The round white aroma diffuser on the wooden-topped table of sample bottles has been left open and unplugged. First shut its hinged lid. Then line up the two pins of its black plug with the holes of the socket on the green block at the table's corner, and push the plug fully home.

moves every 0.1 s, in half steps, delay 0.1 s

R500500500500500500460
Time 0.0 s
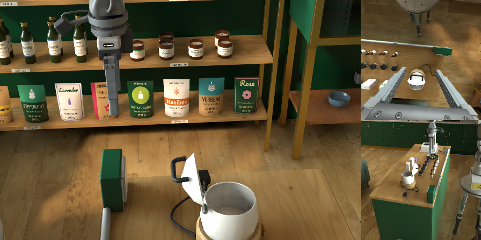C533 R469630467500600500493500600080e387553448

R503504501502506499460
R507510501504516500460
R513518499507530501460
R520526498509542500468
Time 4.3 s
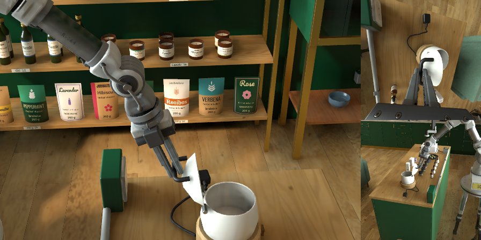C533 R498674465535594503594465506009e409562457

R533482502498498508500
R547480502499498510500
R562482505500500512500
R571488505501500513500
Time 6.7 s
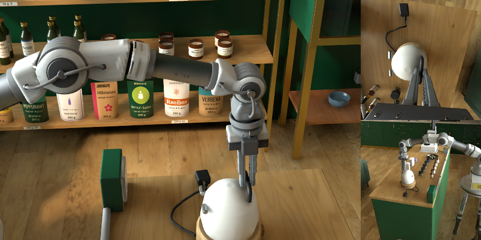C533 R537684468507600501600493507009e449606459

R502500499499500498512
hold
hold
hold
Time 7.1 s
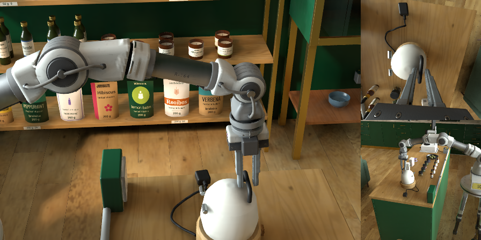C533 R537684468507600500600493507021e448606459

R500496500
R500490500
R498478501
R498468501
R495472512498498501540
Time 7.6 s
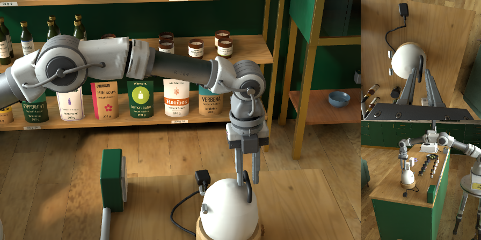C533 R537682468507600500600493507021e448605459

R492492532496498502540
R489518559493496504532
R481544579489494504500
R474558590486492503500
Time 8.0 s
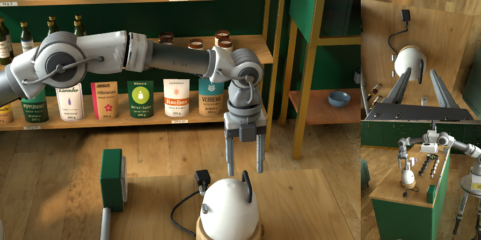C533 R535680474506600498599494508058e447606463

R465560594483492502500
R459554596480492502500
R455550597479492500500
R451546598478492498500
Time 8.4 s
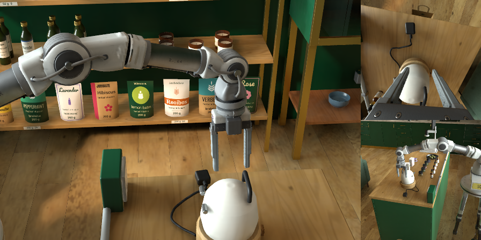C533 R529691492505599487599497514061e445612477

R449540599477492499500
R452540588478492498500
R457546576481492499500
R467546552486494499500
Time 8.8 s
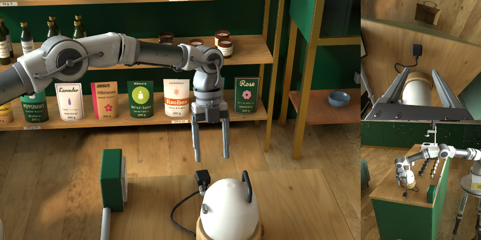C533 R519700512507596472598499520061e440620492

R482542526491498500500
R492530507
R499516498500500500500
hold
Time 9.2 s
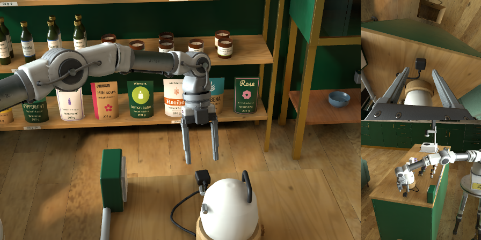C533 R514708518508593465597500522061e438629498

R501500502
hold
hold
hold
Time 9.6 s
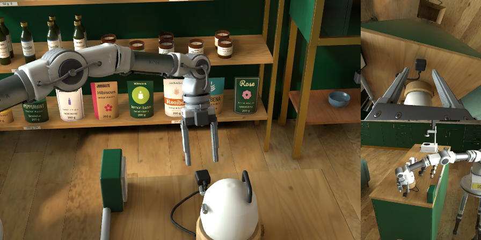C533 R514709518508593465597500523061e438629498

R500512496500500500492
R501524490
R501532486
R502532487499500498494
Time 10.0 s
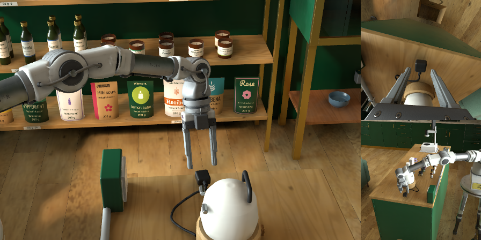C533 R514712517508593465597500523053e438630498

R500532488
R501528490
R501524490
R502520492
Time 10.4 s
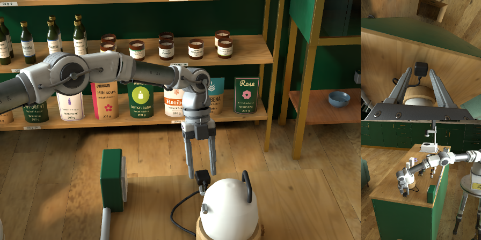C533 R514718515509593465597500523047e438631498

R503512496
hold
R500500500
R500500500498500501460
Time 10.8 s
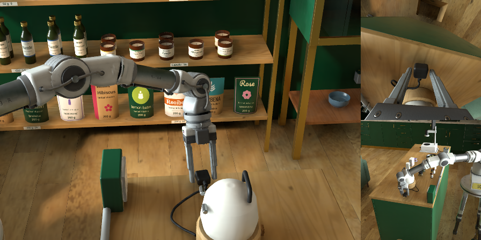C533 R515720514509593465597499523047e439633497

R500500500500500500460
R500502500500500500460
R500500500500500500490
R500500500500500500490
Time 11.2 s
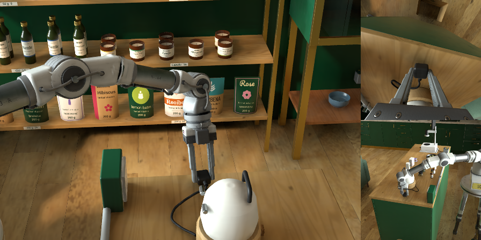C533 R515720514509593465597500523035e439633497

R500500500500500500490
hold
hold
hold
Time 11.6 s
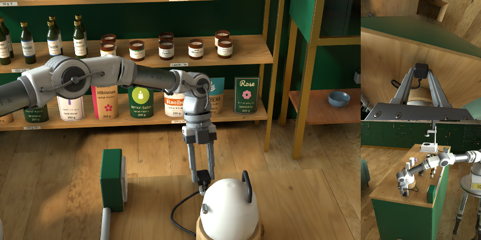C533 R515720514508593465597500523035e439633497

hold
R498486496503496501500
R494470494508488502500
R485454490516478505500
R474450487523468508500
R459454484527456512500
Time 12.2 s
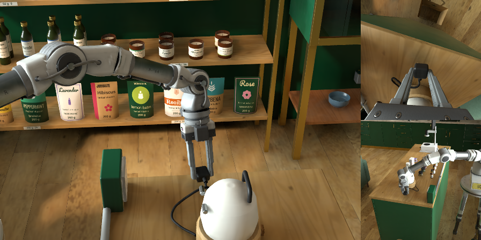C533 R514715513510595471595500530035e437622496

R444460485529448516500
R437464484528444519500
R434466484526444522500
R436468483524444528500
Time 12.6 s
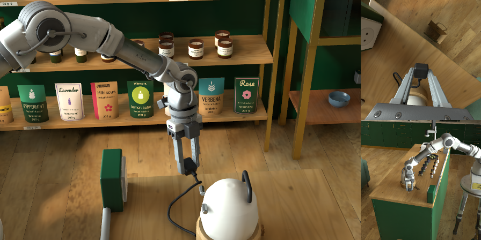C533 R504707510507600493579499561035e434597484

R433466482524444530500
R433464477520444532500
R430464477516444533500
R432464476514444533500
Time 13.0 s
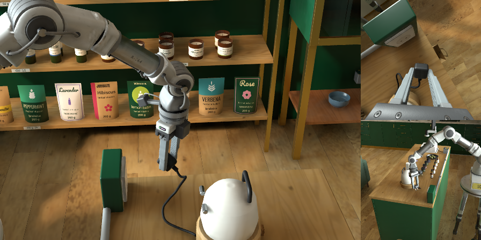C533 R490700506487599508550500586035e436589469

R432466476510444535500
R436468476508448535500
R442476477503454530500
R450488479502464524500e510512492
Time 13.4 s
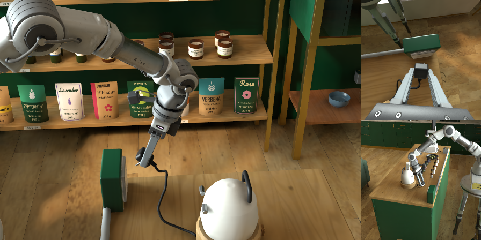C533 R477693502462592506514500599035e438589462

R456498486501474518500e509510495
R467508490499484510500
R477514495498492505500
R486512499
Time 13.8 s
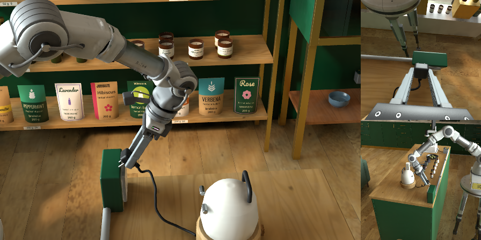C533 R468692498450587497494500600035e439590461

R495506498
hold
hold
R497508499500500500508
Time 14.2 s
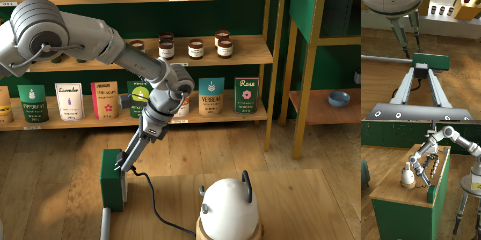C533 R466694498450586496493500600035e439590462

R496514500501500497500
R496516502500500488500
R501512502502500478500
R503518501503500471508
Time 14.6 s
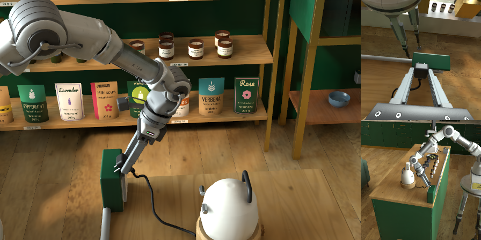C533 R466695498454589497493500600036e439590462

R504518500502500470500
R505518502502500467500
R505518502502500467500
R505518502503500471500
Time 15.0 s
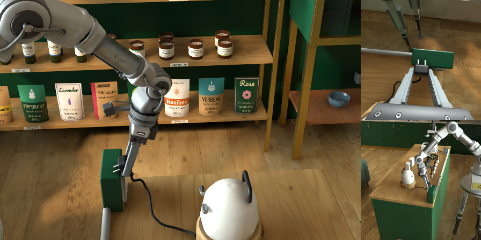C533 R467698498473596498492500600036e433582462

R504512500502500478500
R503508501500500488500
hold
hold
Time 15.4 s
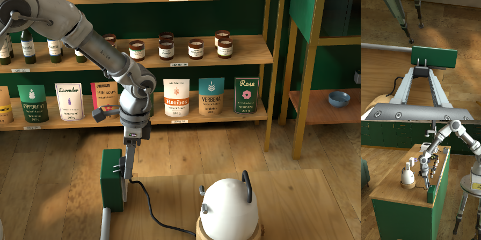C533 R468700498485599499492500600036e428577463

R509496504500500500490
R522488511500500504500
R533494527499500514500
R535510538498500522500
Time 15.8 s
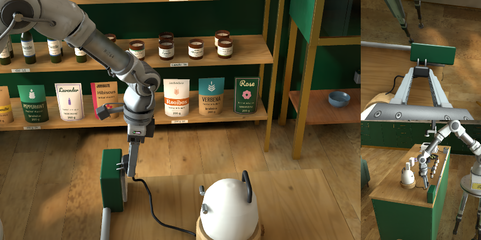C533 R470698500483599499492500600035e429578463

R527534537499500523500
R516552525499500523500
R504562511500500521500
R500562504500500516500
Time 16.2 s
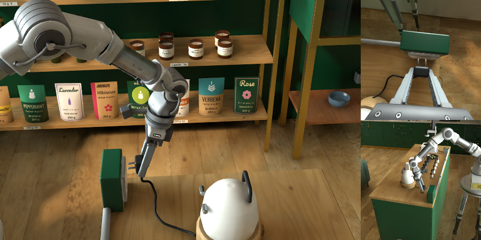C533 R475706506467594497492500600035e439593467

R498552501500502512500
R500538500499502510500
R500522500
hold
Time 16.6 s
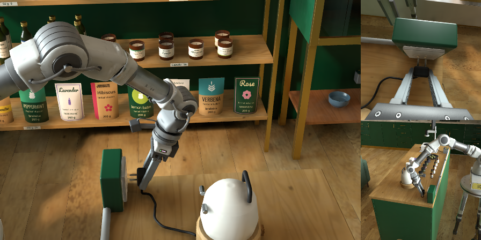C533 R475716506459591497493500600035e445604469

hold
hold
hold
R496500500
R491500500
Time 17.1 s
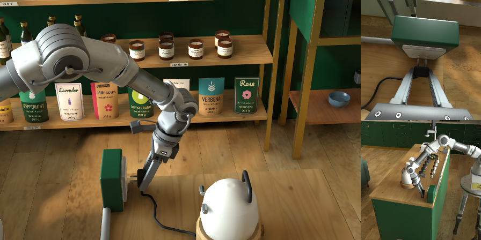C533 R475716506459591497493500600035e445605469

R488500500
R488500500
R488500500
R487500501
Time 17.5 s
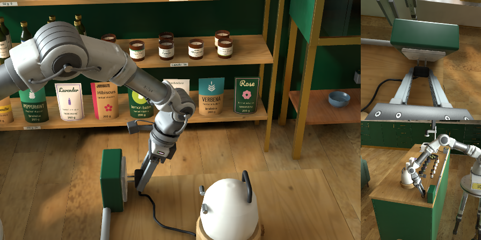C533 R473716506460591497493500600035e445604469

R487500501
R487500501
R486500499501498502500
R486500499
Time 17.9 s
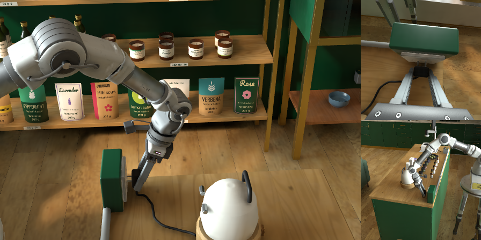C533 R472716506460592497493500600035e444602469

R486502499
hold
hold
R481502499
R477502499500500504500
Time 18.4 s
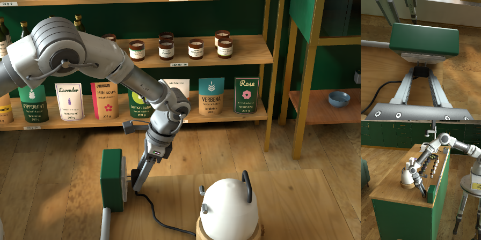C533 R471716506461592497492500600035e444602469

R472502499499500507500
R474502498
R470502498499498507500
R463502500
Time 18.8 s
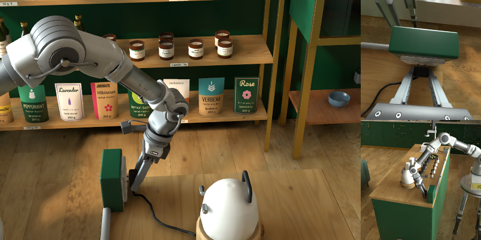C533 R470716506460592497493500600035e444601469

R459504500
R456504499
R454504500
R453504501
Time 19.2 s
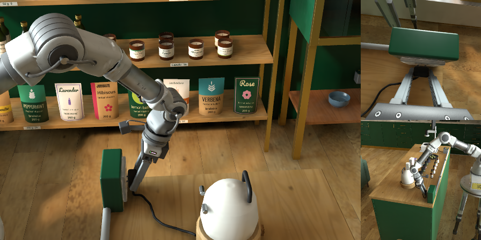C533 R469716506461592498493500600035e443600469

R459504500
hold
hold
R470504500
R479502500500498504500
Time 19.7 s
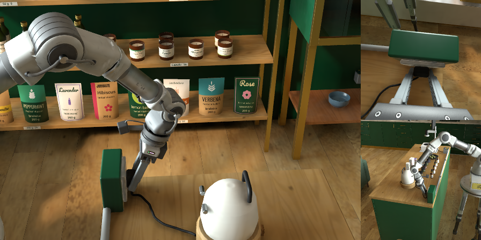C533 R468716506461592498493500600035e443599469

R487502501
R496500500500500500500
R500500500
R503500501
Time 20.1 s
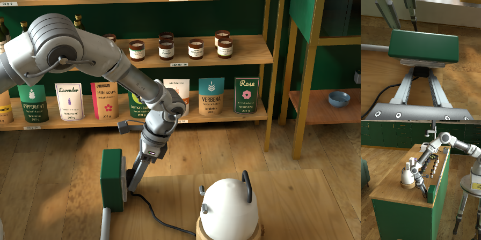C533 R468716506460592497493500600035e443600469

R504500500
hold
hold
R502500499501500497519
R500496500
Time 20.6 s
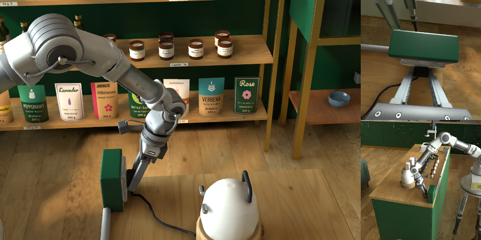C533 R468716506460592497493500600035e443600469

R502480499500500500500
R509460500
R512434500
R508414502
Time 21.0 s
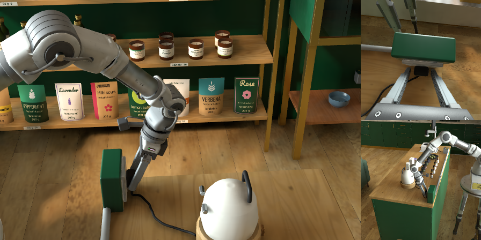C533 R469712506461592497493500600054e442598468

R504396503
R503386501e469448481
R502388499
R502400499
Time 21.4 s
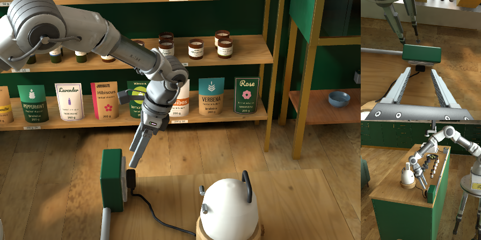C533 R470692506461592498493500600054e436588466

R501422502
R501448502
R502474499
hold
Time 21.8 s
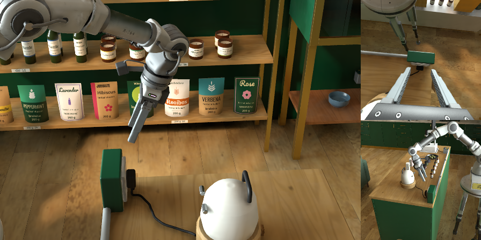C533 R470676506461592498493500600054e431581463

hold
R500500500
hold
hold
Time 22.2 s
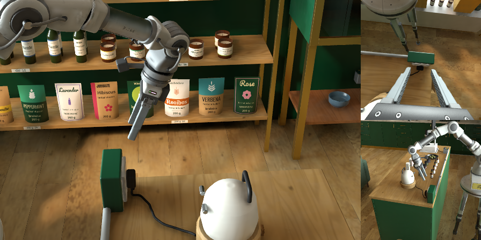C533 R471675506461592497493500600054e431581463

hold
hold
hold
hold
